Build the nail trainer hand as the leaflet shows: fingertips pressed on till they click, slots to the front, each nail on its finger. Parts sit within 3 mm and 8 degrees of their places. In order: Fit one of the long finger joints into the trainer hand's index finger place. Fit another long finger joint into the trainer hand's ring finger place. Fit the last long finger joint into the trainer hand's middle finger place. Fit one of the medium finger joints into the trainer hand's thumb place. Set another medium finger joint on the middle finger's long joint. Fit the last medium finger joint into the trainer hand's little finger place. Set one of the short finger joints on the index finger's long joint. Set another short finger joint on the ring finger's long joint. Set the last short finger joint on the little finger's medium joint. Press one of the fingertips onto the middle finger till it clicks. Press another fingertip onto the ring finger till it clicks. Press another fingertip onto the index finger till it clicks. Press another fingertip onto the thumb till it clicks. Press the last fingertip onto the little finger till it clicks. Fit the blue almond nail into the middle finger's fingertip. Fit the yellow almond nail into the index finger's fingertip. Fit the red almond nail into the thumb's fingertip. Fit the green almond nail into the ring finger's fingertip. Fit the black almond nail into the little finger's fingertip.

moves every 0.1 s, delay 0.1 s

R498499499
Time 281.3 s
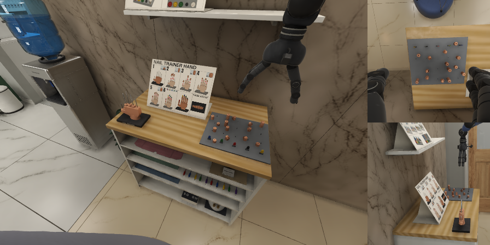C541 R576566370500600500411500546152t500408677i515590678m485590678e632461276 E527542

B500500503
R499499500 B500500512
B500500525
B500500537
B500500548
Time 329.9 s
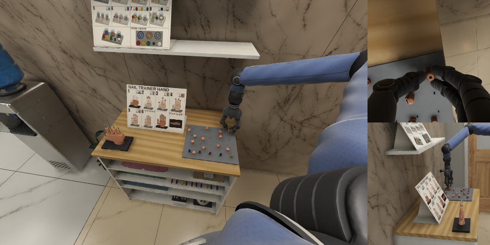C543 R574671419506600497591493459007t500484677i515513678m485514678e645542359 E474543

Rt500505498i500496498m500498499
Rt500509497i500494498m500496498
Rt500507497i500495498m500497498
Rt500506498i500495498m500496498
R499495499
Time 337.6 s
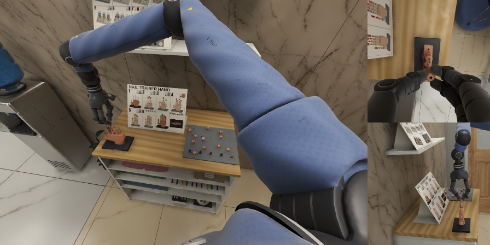C543 R393634397499600494487494401004t500485677i515512678m485513678e498515383 E474543

R500524498t500507497m500494498
R500515498t500506497i500496499m500496498
R500506498t500502499i500499499m500499499
Rt500499500i500501500m500501500
Rt500498500i500503500m500503500
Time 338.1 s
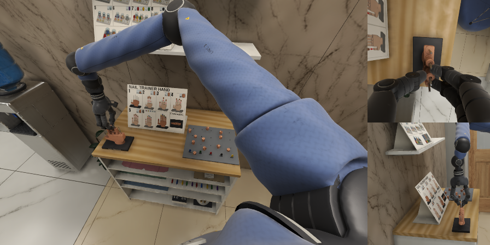C543 R393642397499600494487494401005t500484677i515511677m485513677e497520384 E474543

Rt500497500i500505501m500504501
Rt500497500i500506501m500505500
Rt500497500m500503500
Ri500504501
Rt500499500i500502500
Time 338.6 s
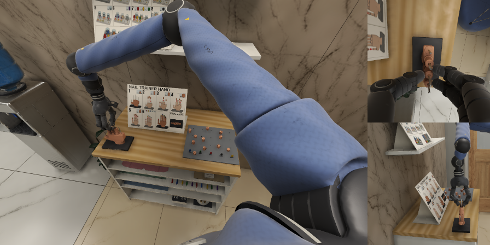C543 R393642396499600494487494401016t500479677i515518678m485518678e497520384 E474543

hold
Ri500501500
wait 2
R500490499t500497500i500503500m500503500
R501481499
R507474498t500498500
R517474498500501500500
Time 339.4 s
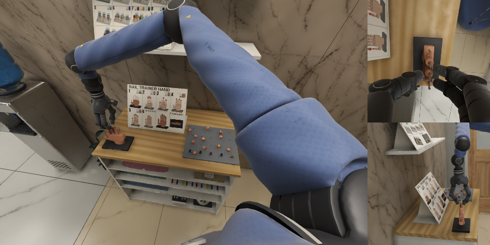C543 R394637397499600494488494401021t500477677i515521678m485521678e500516384 E474543

R532486500500503500500
R545502501500504500500e540499513
R552512500499504500500e546504514
R554513500499505500500
R555514500500505499500
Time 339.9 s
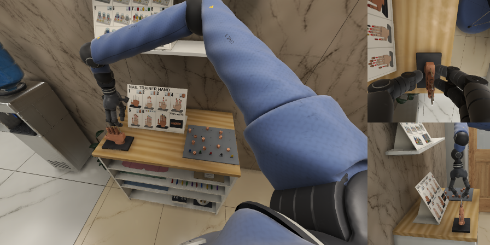C543 R412634397498600494483494402022t500477677i515521678m485521678e517513389 E474543

R554513499500505499500
R554513499499504499500e549508508
R554513500499504499500e548506505
R554513500500505500500
R555514500500505500500
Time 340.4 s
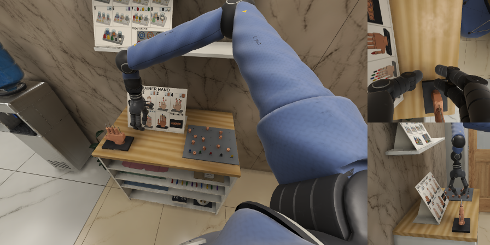C543 R444643398498600494473494404022t500477677i515521678m485521678e550518394 E474543

R555513501499504499500
R555513500499504499500e549508497
R555513500500505499500
R555512500500505499500
R555513500500505499500
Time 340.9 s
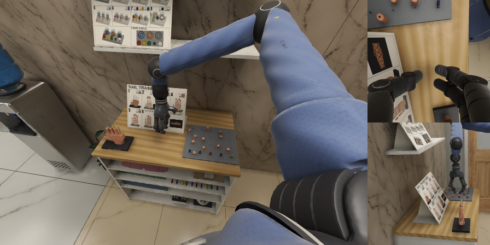C543 R471650399497600494466494406022t500477677i515521678m485521678e573521393 E474543

R555513500499505500500e549512489
R554513500500504500500e550510486
R554513501500504499500e548512485
R554513500500505499500e547514483
R554513500500505499500
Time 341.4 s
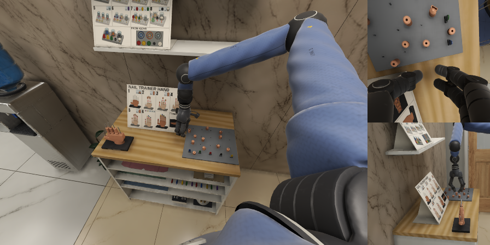C543 R501658400497600494458493410022t500477677i515521678m485521678e600527387 E474543

R553513500500504500500e553526477
R550513500500504500500e547527477
R538512500500503499500
R522510500500502499500
R508506499
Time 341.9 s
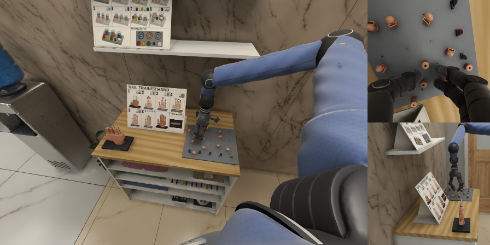C543 R527667401496600494451493413022t500477677i515521678m485521678e625538375 E474543

R502501499
hold
hold
hold
hold
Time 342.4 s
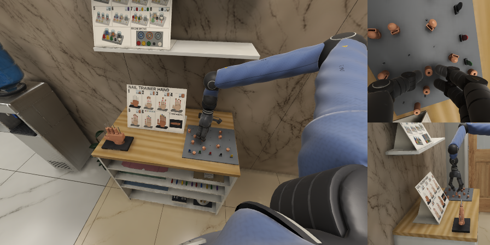C543 R529668401497600494450493414022t500477677i515521678m485521678e626539375 E474543

hold
R499498499
hold
R499498499
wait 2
R500505499
R500511500
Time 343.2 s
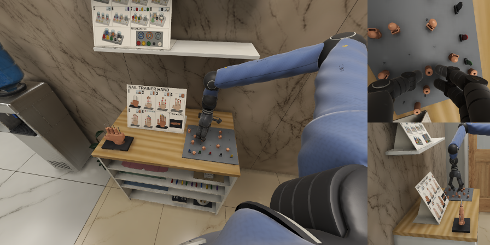C543 R529669402497600494450493414022t500477677i515521678m485521678e625539375 E474543

R500513500
R500511499
R500506498
hold
hold
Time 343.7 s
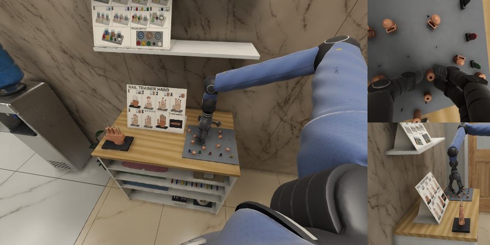C543 R529674402497600494450493414022t500477677i515521678m485521678e624541376 E474543

Rt500505500i500496500m500497500
Rm500496500
Rt500506500i500495500
Rt500506500i500495500m500496500
Rt500505500i500495500m500496500
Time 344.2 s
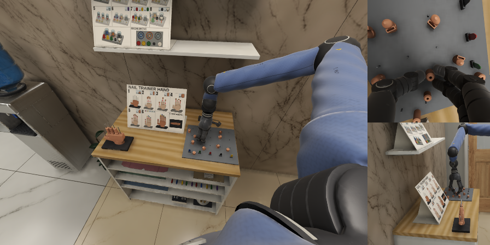C543 R529674402497600494450493414011t500484677i515516678m485517678e625541376 E474543

Rt500506500i500495500m500496500
Rt500501500i500499500m500496500
Rt500503498i500498499m500499499
Rt500506497i500496498m500496498
Rt500508496i500494498m500496498
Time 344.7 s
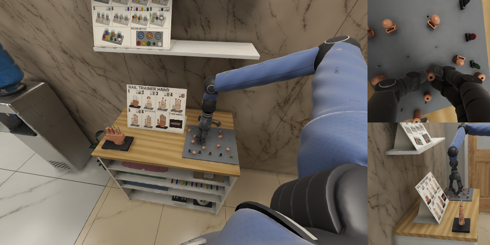C543 R529674402497600494450493414006t500486677i515514678m485515678e625541376 E474543

R499498499i500495498m500495498
R499495499i500495498
R499492499
R500491499
R500491499
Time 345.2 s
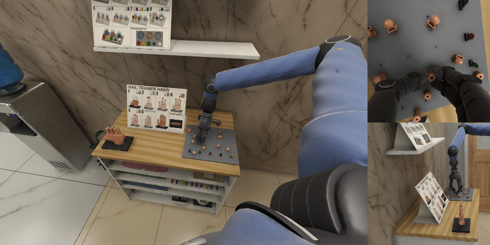C543 R529672402497600494450493414004t500487676i515513678m485515678e625541375 E474543

hold
R499497498
R499498498
R499498499
R498497499
